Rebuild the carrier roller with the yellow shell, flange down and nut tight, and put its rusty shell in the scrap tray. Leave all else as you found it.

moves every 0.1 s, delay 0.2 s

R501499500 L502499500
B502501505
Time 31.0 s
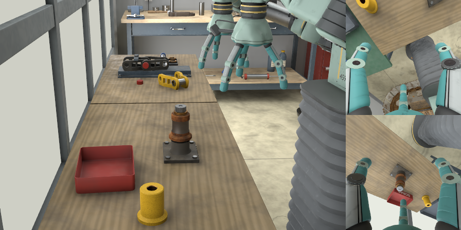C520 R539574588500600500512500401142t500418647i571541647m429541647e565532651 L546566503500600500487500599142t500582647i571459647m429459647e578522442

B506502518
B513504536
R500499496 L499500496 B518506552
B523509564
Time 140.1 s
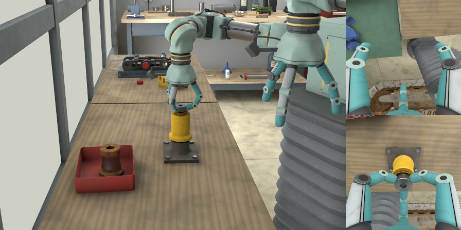C520 R507609569500600500558500582030t500477632i520510632m481512631e531552636 L559566452500600500454500589142t500582647i571459647m429459647e611523407

R502498500500583499500i483493489
R502498500500583500500m514490490
R502498500500583500500
R502498500501583500500
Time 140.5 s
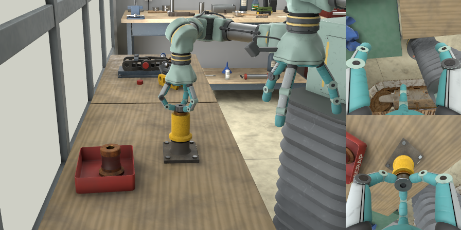C520 R507609569500600500600500506030t500477632i520511632m480511632e531555636 L559566452500600500454500589142t500582647i571459647m429459647e611523407

R502498500500583499500t500510494i484493490m513490490
R501498500500582499500
R501498500500582500500
R501498500500582500500e498508497
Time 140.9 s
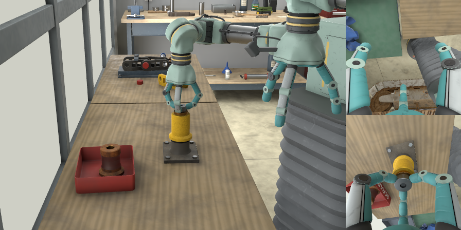C520 R507609569500600500567500426030t500477632i520511632m480511632e531557635 L559566452500600500454500589142t500582647i571459647m429459647e611523407

R502498500500579500500
R502498500500558500500
R502498500500534500500
hold
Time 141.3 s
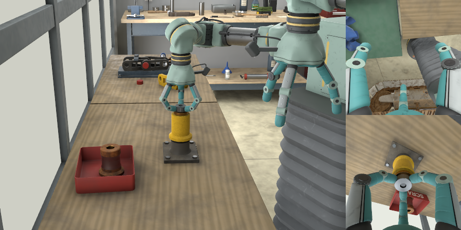C520 R507609569500600500485500401030t500477632i520511632m480511632e531560635 L560566452500600500454500589142t500582647i571459647m429459647e611522407

hold
hold
hold
R502498501500498500500t500505498i492496496m507494496
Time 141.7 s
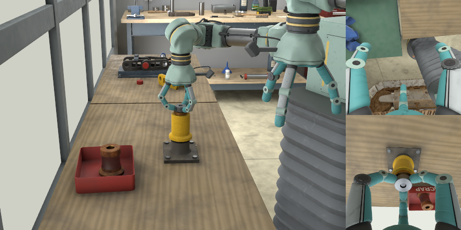C520 R507609569500600500456500410030t500477632i520511632m480511632e531561635 L559566452500600500454500589142t500582647i571459647m429459647e611522407

R502498501500492500500t500501500i499500500m501500500
R502498501500473500500t500498500i501501500m499501500
R502498500500451500500t500497500i502501500m498501500
R501498500500434500500t500496499i503501499m498501499
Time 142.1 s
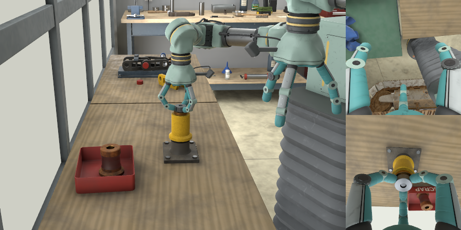C520 R507609569500600500459500409032t500476632i520512633m479512632e531561635 L559566452500600500454500589142t500582647i571459647m429459647e611522407

R501499499500426500500t500497500
R501499499500424500500
R501499499500424500500m499501500
R501498500500423500500i501500500
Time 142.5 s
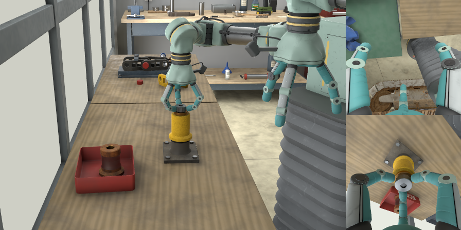C520 R507609569500600500525500403038t500472632i523513632m477513632e531559635 L560566452500600500454500589142t500582647i571459647m429459647e611522407

R502498500500423500500i501500501m499501501
R502498500500423500500
R502498500500423500500t500500501i501501501e499490499 Le499501501
R501498500500423500500
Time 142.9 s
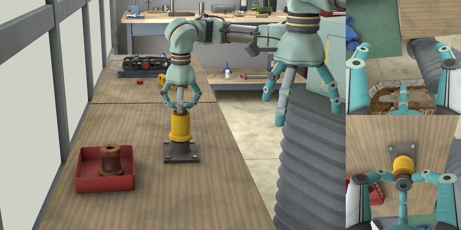C520 R507609569500600500589500454040t500472632i524514632m476514632e531557635 L559566452500600500454500589142t500582647i571459647m429459647e611522407

R501498500500423500500
R501498500500423500500
R501499500500423500500
R502499500500423500500
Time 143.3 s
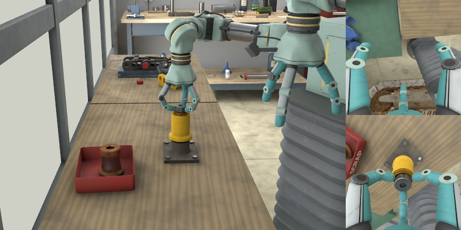C520 R507609569500600500594500535041t500472633i525514633m475514632e531554635 L560566452500600500454500589142t500582647i571459647m429459647e611523407

R502499499499423500500
R502498499499424500500
R501498500500424500500
R501498500500423500500e499492498
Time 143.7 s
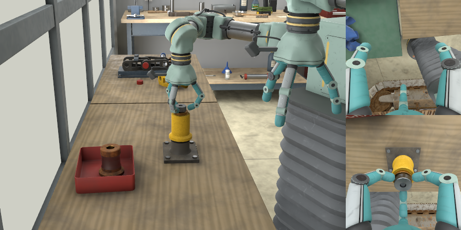C520 R507609569500600500537500593041t500472633i525514633m475514632e531552635 L559566452500600500454500589142t500582647i571459647m429459647e611523407

R501499500500423500500
R502499499500423500500
R501499499500423500500
R502498500500423500500
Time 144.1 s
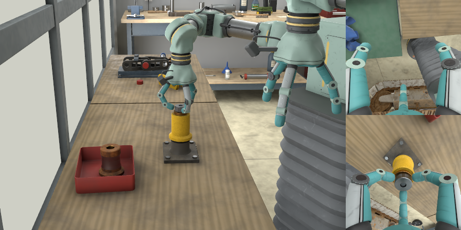C520 R507609569500600500456500590041t500472633i525514633m475514632e531550636 L559566452500600500454500589142t500582647i571459647m429459647e611523407

R501498500500423500500
R501498500500423500500
R501498500500427500500e499490497
R502499500500446500500
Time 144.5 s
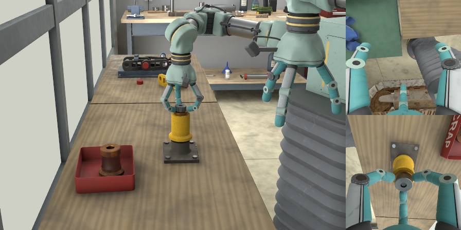C520 R507609569500600500404500528041t500472633i525514633m475514632e532548635 L559566452500600500454500589142t500582647i571459647m429459647e611523407

hold
hold
R501498499
hold
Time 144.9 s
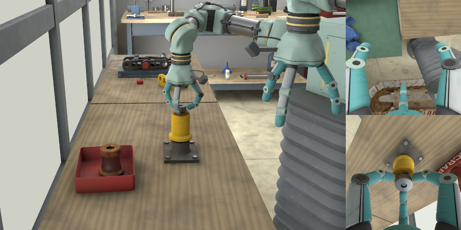C520 R507609569500600500404500472041t500472633i525514633m475514632e532546635 L560566452500600500454500589142t500582647i571459647m429459647e611523407

hold
Rt500505500i495497500m504498500
R501499500500501500500
R501499500500502500500t500505500m504498500
R501499500500507500500t500499500i499500500m504498500
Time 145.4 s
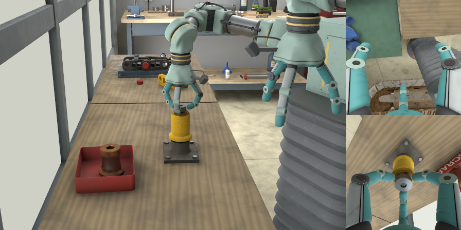C520 R507609569500600500404500471039t500473633i524514633m476514632e532546635 L559566452500600500454500589142t500582647i571459647m429459647e611523407

R501499500500528500500t500502497i494496496m505497497
R501499500500551500500t500511493i483490488m515491489
R502499500500570500500t500515491i479488484m519488485
R502498500500578501500i480490486m518489487
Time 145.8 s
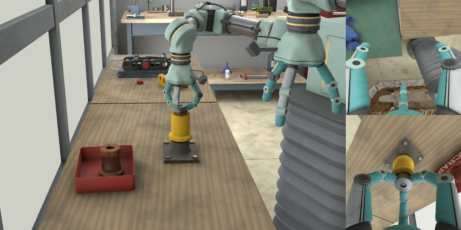C520 R507609569500600500402500479033t500475633i522512633m479512633e532546635 L560566452500600500454500589142t500582647i571459647m429459647e611523407

R502498500500581501500t500515492i479489486m519489487
R502498500500582500500t500517491i477488483m521487484
R501498500500582500500t500518489i474487480m523486481
R501498500500582500500t500519488i473486478m524485479
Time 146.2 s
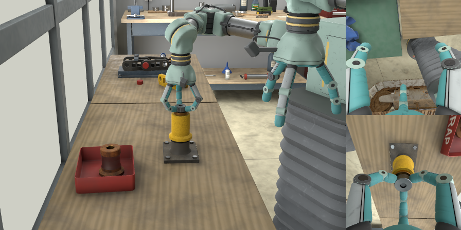C520 R507609569500600500416500554030t500477631i520511632m480512631e532548636 L559566452500600500454500589142t500582647i571459647m429459647e611523407

R501498500501582500500
R501498500501583500500e497503496
R501498500501583500500
R501498500500583500500
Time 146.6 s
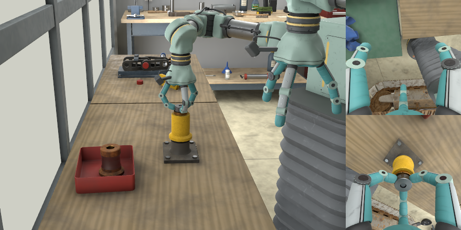C520 R507609569500600500488500599030t500477632i520511632m480512632e531551636 L560566452500600500454500589142t500582647i571459647m429459647e611523407

R502498500500582501500
R502498500500582500500
R501498500501582500500
R501498500500582500500
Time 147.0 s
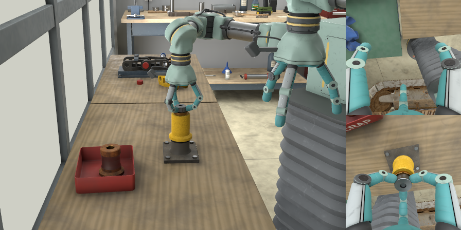C520 R507609569500600500570500571030t500477632i520511632m480511632e531553636 L560566452500600500454500589142t500582647i571459647m429459647e611523407

R501498500500582500500
R501498500500582500500
R501498500500583500500
R501498500500581500500
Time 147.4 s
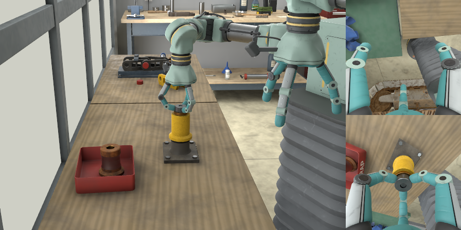C520 R507609569500600500600500490030t500477632i520511632m480511632e531555636 L560566452500600500454500589142t500582647i571459647m429459647e611523407

R501498500500572500500
R501498500500562500500e498503498
R501498500500550500500t500518488i473489478m522482479
R502498500500541500500i472491479m520481480
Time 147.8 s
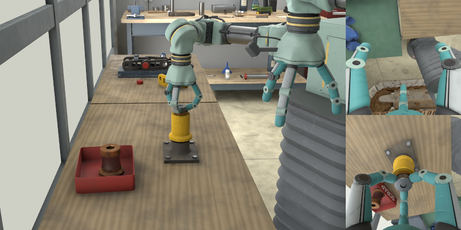C520 R507609569500600500557500418030t500477632i521509632m482514632e531558635 L559566452500600500454500589142t500582647i571459647m429459647e611523407

R502498500500532500500
R502498500499525500500t500517489i472492480m518480481
R502498500499516500500
Rt500516489i472494480m517480482
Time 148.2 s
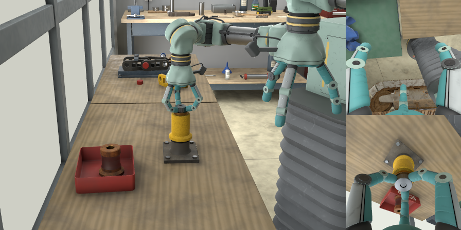C520 R507609569500600501511501401030t500477632i522507632m483515631e531559635 L559566452500600500454500589142t500582647i571459647m429459647e611523407

hold
hold
Ri472495481m516479482
hold
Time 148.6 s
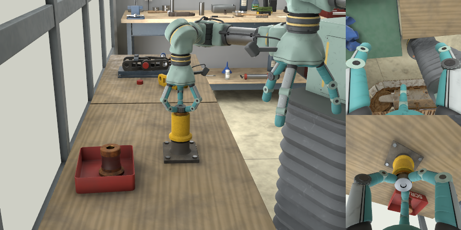C520 R507609569500600500499500400030t500477632i522507632m483515631e531559635 L559566452500600500454500589142t500582647i571459647m429459647e611523407

Rt500508495i485495492m511490492
Rt500499500i500499500m501500500
Rt500498500i501500500m499501500
Rt500497500i502502500m498501500
Rt500497500i503502500m497501500
R501498500t500493501i506506500m492502500
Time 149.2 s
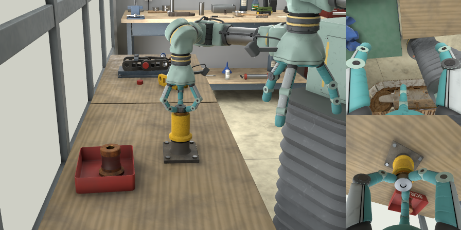C520 R507609569500600500498500400033t500475632i524507633m482516632e531559635 L560566452500600500454500589142t500582647i571459647m429459647e611523407

Rt500491506i512510510m483506511
Rt500485514i512511514m483506515
R501492500i509509511m488504511
R502482500i503505505m496501505
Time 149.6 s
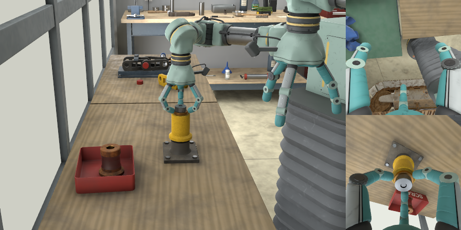C520 R507609569500600500497500400054t500467636i532515638m470520639e531559635 L559566452500600500454500589142t500582647i571459647m429459647e611523407

R502467500m499499501
R502453499
R501442499t500498500
R502437499
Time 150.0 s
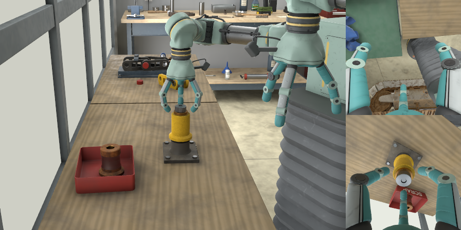C520 R507603569500600500497500400071t500457647i538522646m462522646e531558635 L559566452500600500454500589142t500582647i571459647m429459647e611523407

R502440499t500499500
R502449500
R502463500
R502478500
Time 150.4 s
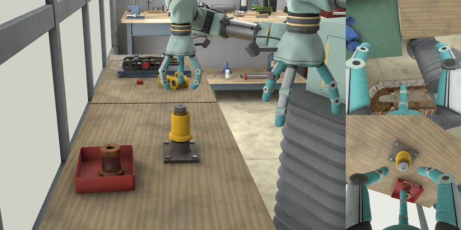C520 R507585569500600500497500400072t500456647i538522646m462522646e529550633 L560566452500600500454500589142t500582647i571459647m429459647e611523407

hold
hold
hold
hold
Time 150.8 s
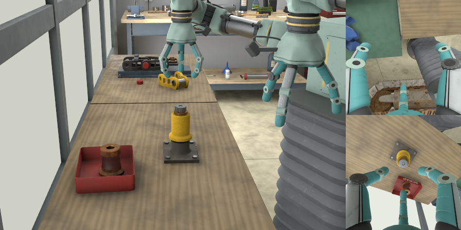C520 R507578569500600500497500400072t500456646i538522646m462522646e529545631 L560566452500600500454500589142t500582647i571459647m429459647e611523407

hold
hold
hold
hold
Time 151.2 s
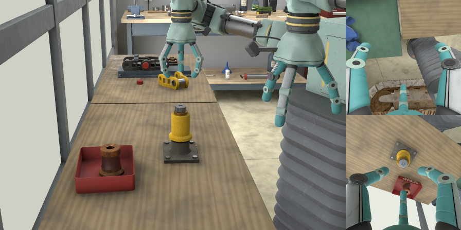C520 R507578569500600500497500400072t500456646i538522646m462522646e529545631 L559566452500600500454500589142t500582647i571459647m429459647e611523407

hold
hold
hold
hold
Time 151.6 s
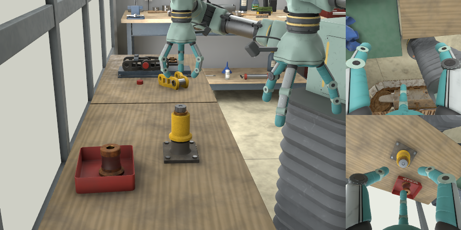C520 R507578569500600500497500400072t500456646i538522646m462522646e529545631 L560566452500600500454500589142t500582647i571459647m429459647e611523407

done
